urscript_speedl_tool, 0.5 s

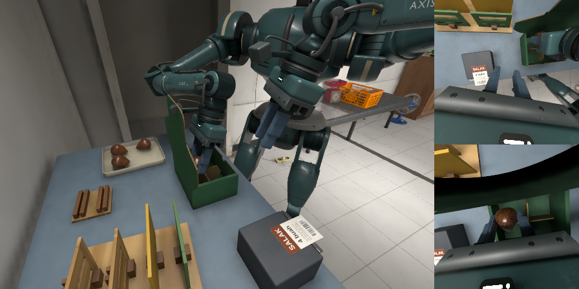R -49 333 443, -26 94 -20, -45 7 89, 42. L 92 197 349, -34 94 -4, -10 1 100, 28. Base. Camera 444, 0 52 85, 100 0 0

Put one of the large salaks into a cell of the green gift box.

speedl(in_tool([-0.015, 0.003, 0.108, 0.00, 0.00, 0.01]), a=5) # right
rq_move(167) # right
speedl(in_tool([0.000, 0.000, 0.000, 0.00, 0.00, 0.00]), a=5) # left
rq_move(190) # left
set_base([0.000, 0.000, 0.000])
